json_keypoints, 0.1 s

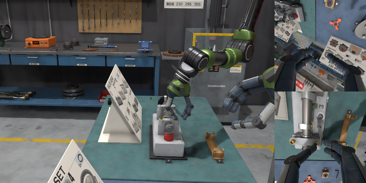R 474 144 163, -9 -1 -100, -97 -21 9, 17, tips 0 -18 145, 12 17 146, -12 17 147. L 409 574 357, 62 -33 -72, -1 91 -42, 36, tips 0 27 145, 12 -26 146, -12 -26 146. Base. Camera 602 1116 585, 4 -95 -32, -100 -5 1
{"right": {"points": [484.8, 145.7, 282.9, 492.1, 147.8, 161.7, 455.8, 140.1, 165.1], "thumb": [0.0, -17.6, 145.3], "index": [11.5, 16.6, 146.2], "middle": [-11.5, 17.1, 146.9]}, "left": {"points": [335.1, 613.4, 442.7, 408.8, 599.3, 345.0, 409.2, 548.8, 368.4], "thumb": [0.0, 26.8, 145.3], "index": [11.5, -25.8, 146.5], "middle": [-11.5, -26.2, 146.1]}, "base": [0.0, 0.0, 0.000]}

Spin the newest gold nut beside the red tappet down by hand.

{"right": {"points": [486.5, 138.0, 282.9, 493.8, 136.1, 161.7, 458.2, 147.0, 165.2], "thumb": [0.0, -18.0, 145.4], "index": [11.5, 16.7, 146.1]}, "left": {"points": [335.0, 613.7, 442.7, 408.7, 599.8, 344.9, 409.1, 549.0, 368.4], "thumb": [0.0, 26.4, 145.4], "index": [11.5, -26.1, 146.9], "middle": [-11.5, -26.3, 146.1]}, "base": [0.0, -0.1, 0.000]}
